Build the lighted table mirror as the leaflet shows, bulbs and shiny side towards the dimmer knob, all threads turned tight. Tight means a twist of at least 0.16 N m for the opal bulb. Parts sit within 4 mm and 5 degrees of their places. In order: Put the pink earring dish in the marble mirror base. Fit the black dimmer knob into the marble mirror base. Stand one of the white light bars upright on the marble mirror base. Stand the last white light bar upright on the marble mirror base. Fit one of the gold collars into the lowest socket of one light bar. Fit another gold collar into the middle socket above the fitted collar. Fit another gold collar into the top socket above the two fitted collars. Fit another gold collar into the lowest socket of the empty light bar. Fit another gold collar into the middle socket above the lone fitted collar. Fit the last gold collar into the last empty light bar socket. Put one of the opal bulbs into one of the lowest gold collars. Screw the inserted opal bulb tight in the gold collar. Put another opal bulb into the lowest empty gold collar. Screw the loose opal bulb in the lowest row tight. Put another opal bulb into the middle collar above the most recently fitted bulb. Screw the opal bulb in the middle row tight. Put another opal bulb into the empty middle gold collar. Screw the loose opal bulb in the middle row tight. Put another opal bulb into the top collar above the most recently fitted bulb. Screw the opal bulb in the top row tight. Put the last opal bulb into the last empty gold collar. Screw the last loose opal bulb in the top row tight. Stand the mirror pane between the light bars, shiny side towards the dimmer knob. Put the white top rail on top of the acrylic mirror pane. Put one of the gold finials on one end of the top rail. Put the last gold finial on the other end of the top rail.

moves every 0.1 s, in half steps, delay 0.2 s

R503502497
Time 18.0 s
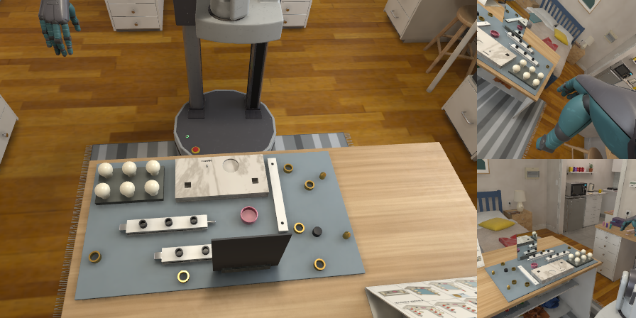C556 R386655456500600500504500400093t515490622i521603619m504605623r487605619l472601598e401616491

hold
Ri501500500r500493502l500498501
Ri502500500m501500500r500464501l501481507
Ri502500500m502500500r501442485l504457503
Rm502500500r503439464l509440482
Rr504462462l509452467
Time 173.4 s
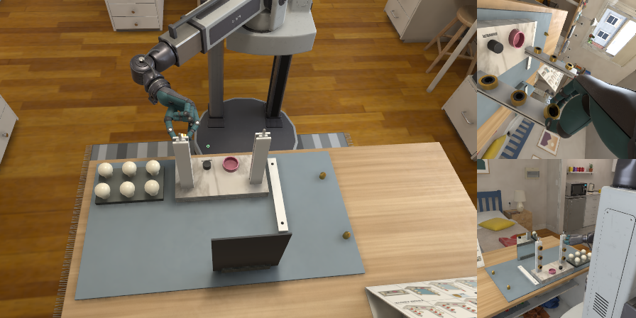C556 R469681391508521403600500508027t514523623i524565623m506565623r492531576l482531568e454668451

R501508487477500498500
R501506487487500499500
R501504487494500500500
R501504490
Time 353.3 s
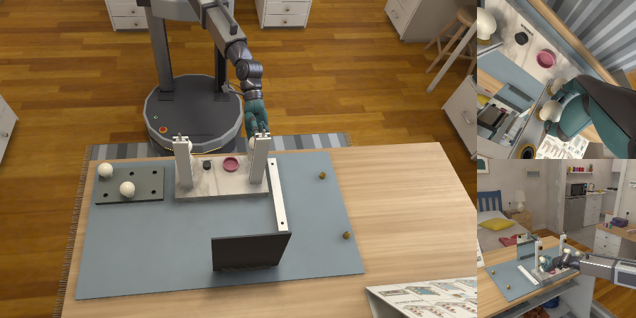C556 R523701403516494401508600495040t515518622i524573623m506572623r492529570l484531560e505677472

R497502500497500544500t500497500i500503500m500503500
R496502504493500571500t500494500i500508500m500507500r500500502l500500504
R495502509491498591500t500496500i500506500r500501503l500500505
R494500506489498602500t500499500r499502504l500499505
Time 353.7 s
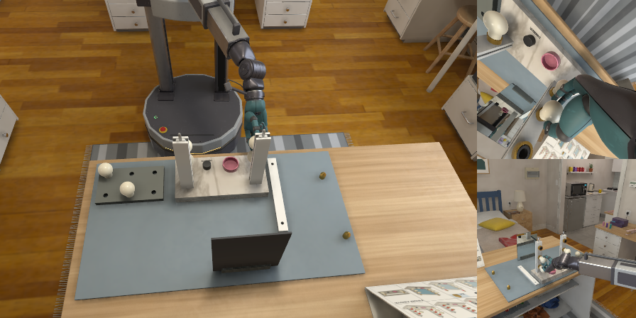C556 R523701404517496402485599493044t515516622i524575623m506575623r492529570l484531560e511678473

R497500500489500608500t500502500r499501503l499500505
R500500492487500606500r499501503l499500503
R500500486487500601500l500501503
R501500484489500581500t500501500r500500502
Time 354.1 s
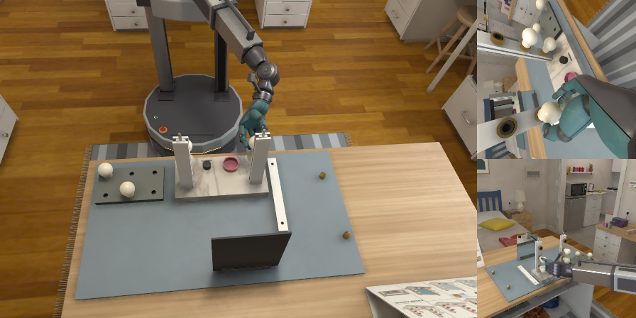C556 R522701405520502402421560485051t515514622i524580623m506580623r491531575l483530566e523687474

R501502487492500558500l500501502
R500504492495500531500l500501502
R498504496499502510500
Rl500501502
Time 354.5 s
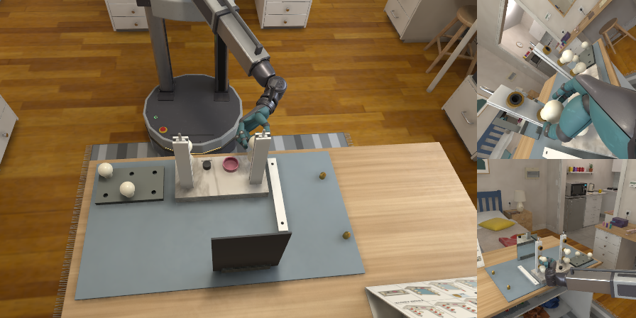C556 R522701402518506402402510482050t515515622i524580623m506580623r491531578l482531568e527697472

R499504499500500500500
hold
Rt500501500i500498500m500498500
Rt500504500i500495500m500495500
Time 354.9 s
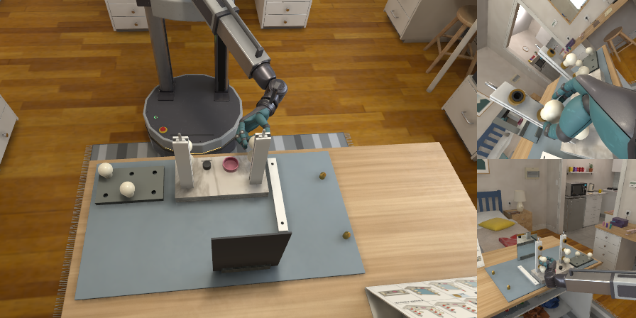C556 R522701402518506402402508483050t515515622i524580623m506580623r491531579l482532570e527697472

Rm500495500
Ri500495500m500494500
Rt500498500i500495500m500494500
Ri500495500m500494500
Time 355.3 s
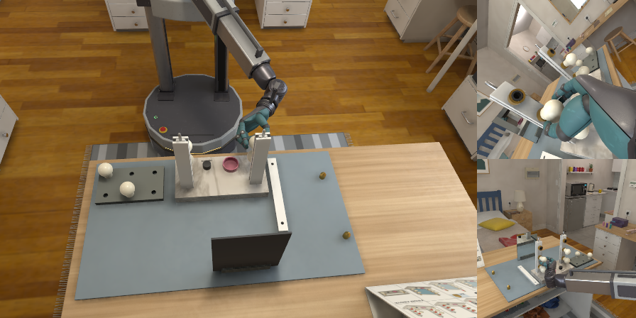C556 R522701402518506402402508483043t515517622i524575623m506575623r491531579l482532570e527697472

Ri500494500m501494500
Ri500494500m501500500
R500502497t500501500i500497500m500498499
Rt501514498i499495499m499493498r500500497l500500499
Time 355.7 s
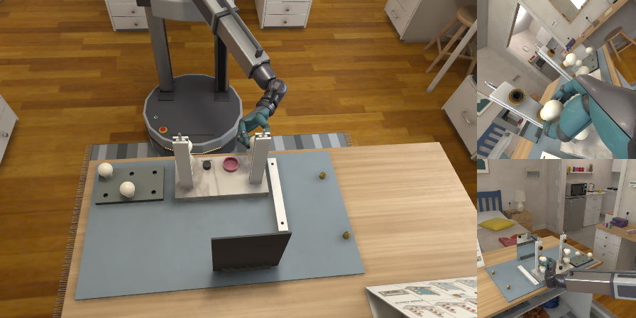C556 R522701402518506402402508483040t515515622i524570623m506569623r491531579l482532570e527697472

Rt502526493i498489497m499487495r500499496l501499497
Ri498489497r500499496l501499496
Rt502525493i498487497m500486495r500499496l502499496
Rt502525493i498486497r500499496l502500496
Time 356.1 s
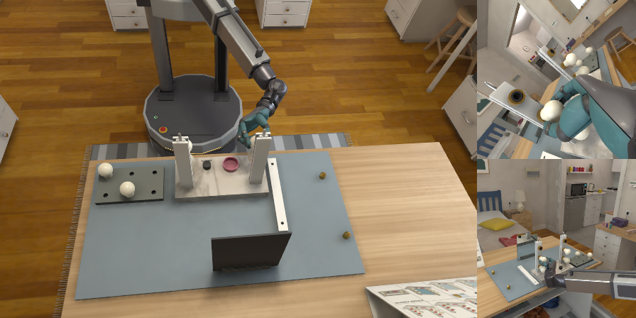C556 R522701402518506402402508483035t515518621i524568623m506568623r491531576l482531568e527697472

Rm500485495r500499496l501500496
Rt502526493r500499496l501499496
Rt503527492r500499496l500499496
R499502499501500499500t503529492i498486497r500499496
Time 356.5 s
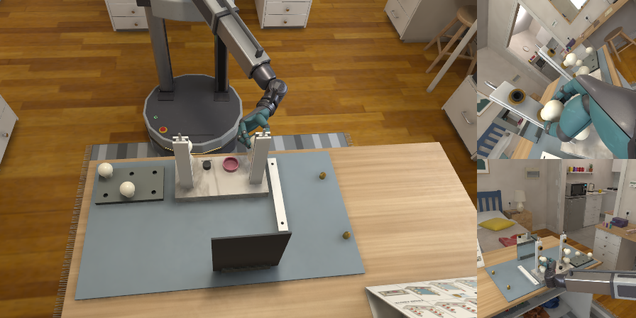C556 R522701402518506402402508483035t515518622i523567623m506568623r491530572l484531562e527697472

R499502499501500493500t503529491i498485496m499485494r500499496
R499504499501500487500t503530491m499484494r500500496l500501498
R499504499501500484500t504532490i498484496r500500496
R500504497502500483500t505534489i498483496m499482493r500500496
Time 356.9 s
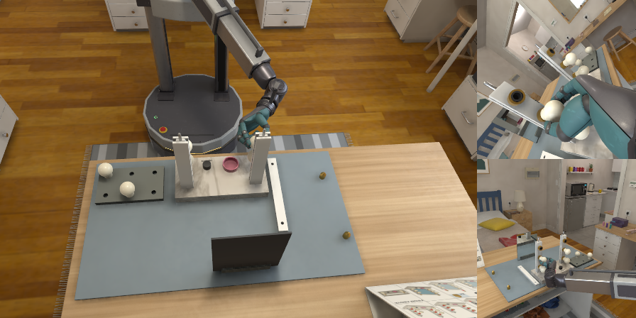C556 R522701402518505402402511483034t514518622i523567623m506568623r492528568l483530559e527696472

R500504497502500483500
R500504497502500486500t508534488r500500497
hold
R499504499501500496500
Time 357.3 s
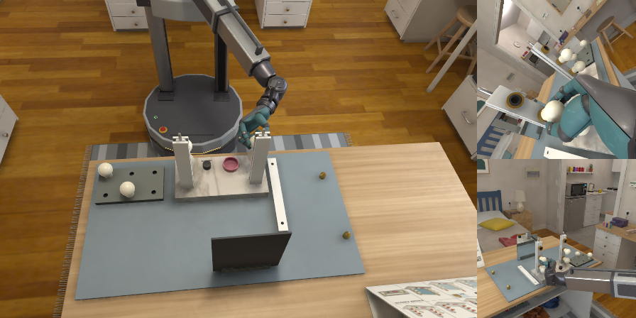C556 R522701402518504402404523484034t510518622i524566623m505568623r492528565l483531557e527694472

Rt511533488i497484495
hold
Rt509526493i498487497m500486495
Rt503509499i499496500m500495499r500500499
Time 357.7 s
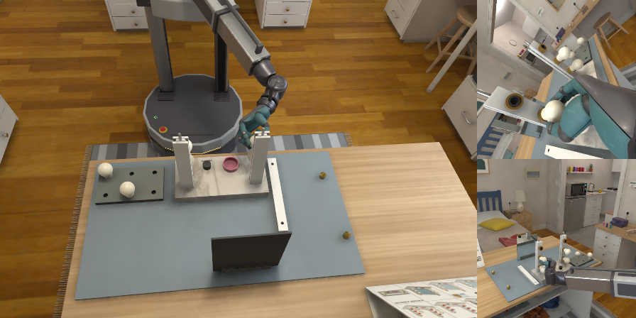C556 R522701402518505402404524484033t511519621i524567623m505568623r492528565l483531556e527693472

Rt499500500i500500501m500501500r500500501l501500500
Rt499499500i499500500r499500500l500500499
Ri499500500m500501500r500500499l499500500
Rt500500499i499500500m500501500r500500499l500500501
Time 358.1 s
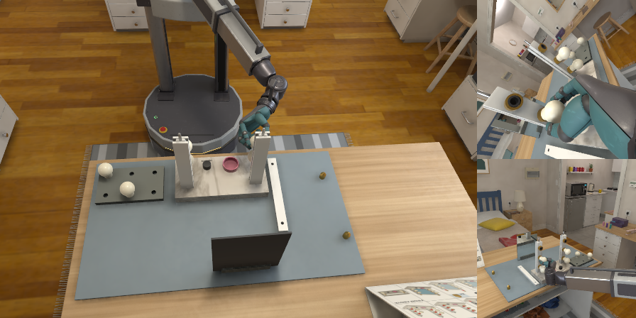C556 R522701402518505402405525484038t510516622i525569624m505570623r492528565l483531556e527693472

Rt501498499i500502499m500503499l500500501
Rt502496500i500509499m500508500r500500503l501500504
Rt504493501i500515498m501510500l500500505
Rt504496501i499511499m501508500r500502508l500501509
Rt503500500i499504499r500502507l500500505
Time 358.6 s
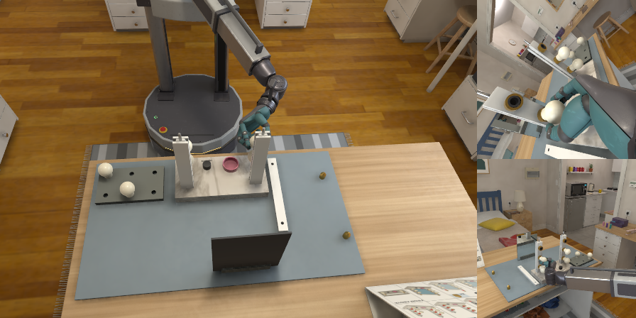C556 R522701402518505402405525484047t511513621i524574624m505575623r492528567l483531558e527693472

Rt502503500r500501505l500501508
Rt501504500r500501503
Rr499501503l500501502
Rl500501502
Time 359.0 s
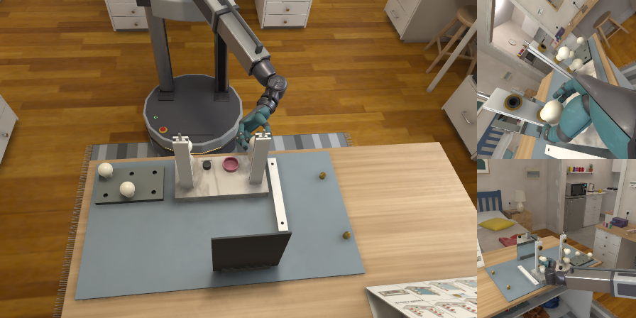C556 R522701402518505402405525484054t515512622i524582623m506581623r492530575l483531566e527693472

Rr500501502l500501502
hold
Rl500500502
hold
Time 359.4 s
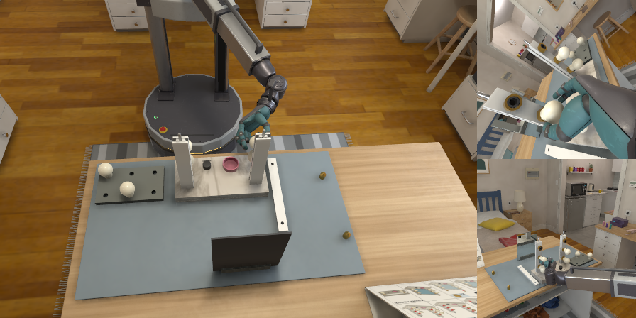C556 R522701402518505402405525484052t515514622i523582623m506581623r491531578l482532569e527693472

hold
R495502520t500496500i500503500m500504500
R487502543t500493500i500507500m500507500
R468502557510500504500t500491500i500508500m500509500
R445504555521502509500i500506500
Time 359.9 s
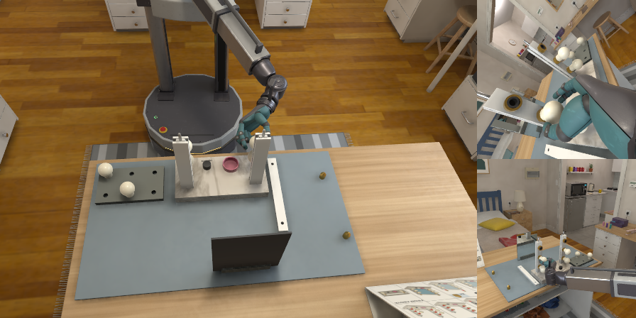C556 R522701405518505402405525484056t515512622i524583623m506583623r492532579l482532570e525693477

R416506536536504515500
R394510513550506517500
R382512496559506520500
R381514486560504518500
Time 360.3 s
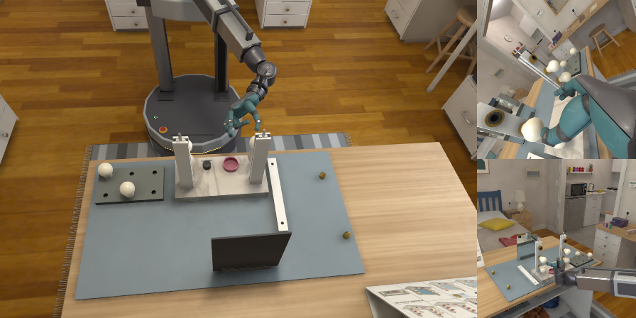C556 R507702415515525404402520490071t515505622i524590623m506590623r492532579l482532570e512684483

R379514479560500518500
R379512473560494518500
R380510469560484518500
R380512463558476517500
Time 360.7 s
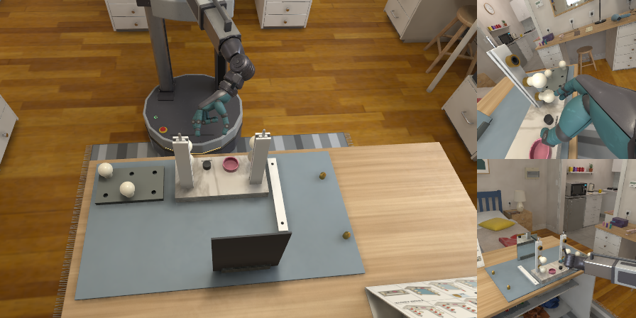C556 R481706413507565425400508497071t515505622i524591623m506591623r492532579l482532570e493673470

R380510455553470511500
R384506448544468506500
R395500436534470499500
R406498425525470497500
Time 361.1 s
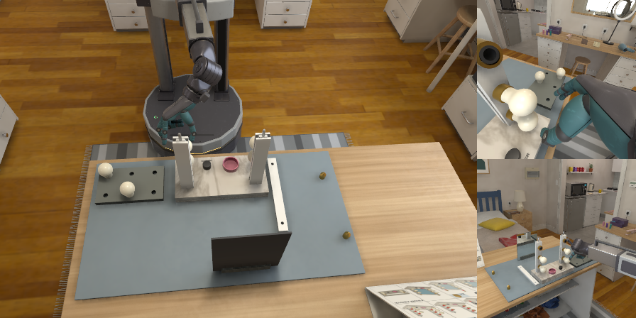C556 R455708406510590459402503481071t515505622i524591623m506591623r492532579l482532570e469666453

R422496420521470501500
R437496421520468505500
R449498424520464514500
R453500428522460518500
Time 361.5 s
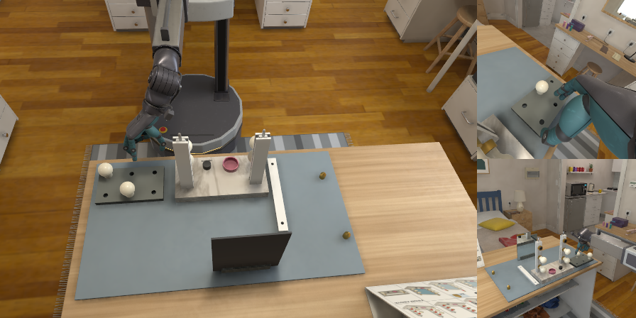C556 R437707391517597481409509460071t515505622i524591623m506591623r492532579l482532570e449661433

R459506433522458521500
R463514440520460522500
R475526460515472517500
R485534478509486508500
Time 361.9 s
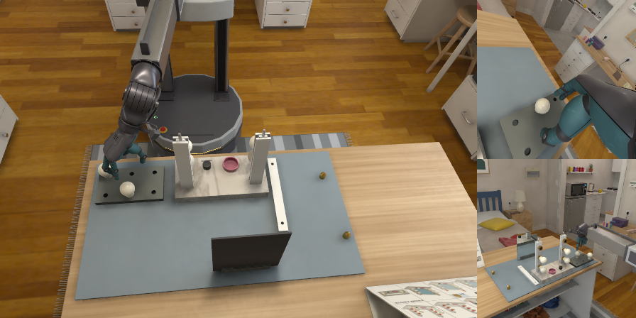C556 R426707377507600501424506436071t515505622i524591623m506591623r492532579l482532570e442661415

R493534490503494503500
R498530496
R500520500
hold
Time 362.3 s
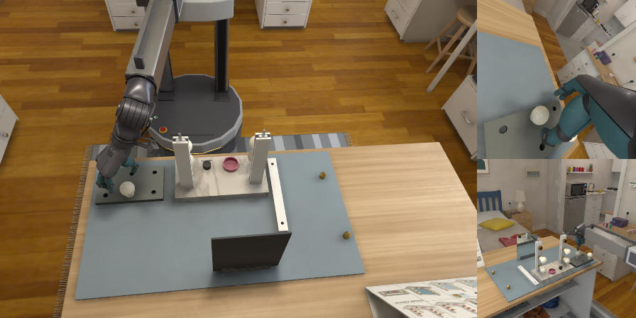C556 R423713373500600508430506428071t515505622i524591623m506591623r492532579l482532570e440666412

hold
R500502497
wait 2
R500528497t500503500i500497500m500497500
R498550496t500505500i500495500m500495500
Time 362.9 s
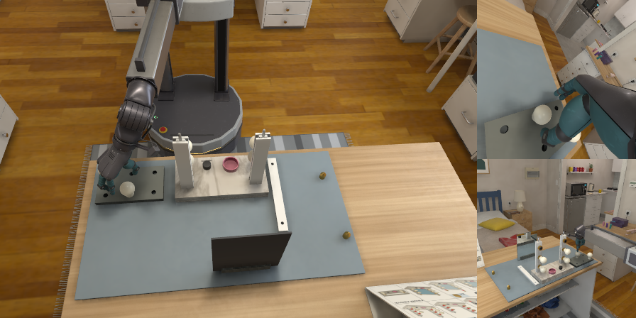C556 R424715373500600507430506429071t515505622i524591623m506591623r492532579l482532570e441667412

R498556496i500494500
R500550497t500503500i500493500m500495500
R499532499t500502500i500493500m500495500
R499514499t500502500i500493500m500495500
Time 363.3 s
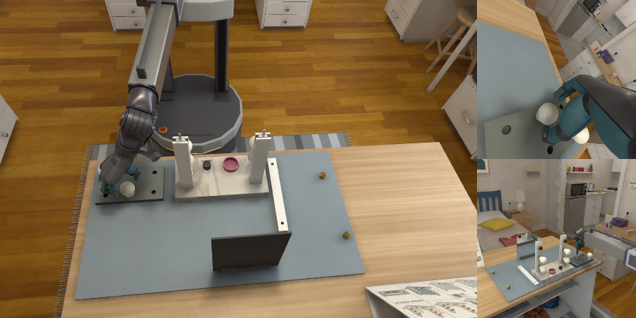C556 R423724372500600508430506429061t515509622i524585623m506586623r492532579l482532570e441676411

Rt500503500i500494500m500495500
Rt500503500i500495500m500495500
Rt500504500i500495500m500494500
Rt500504500i500496500m500494500
